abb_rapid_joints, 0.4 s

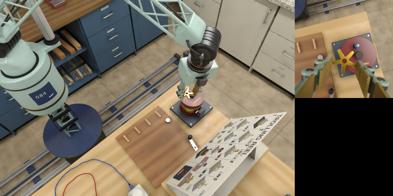R joints -33 48 80 7 57 -128, 749 502 205, -14 3 -99, 39 92 -3, 58. Torso joints 234. Camera 1101 29 1056, -45 31 -83, 65 75 -7
MoveAbsJ [-32.7,48.4,80.4,6.6,57.1,-128.2], vmax, fine, tool0;
g_MoveTo 57.7;
Set_torso [233.8];

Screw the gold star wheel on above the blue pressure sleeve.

MoveAbsJ [-35.2,49.3,78.0,8.7,60.0,-139.4], vmax, fine, tool0;
g_MoveTo 40.2;
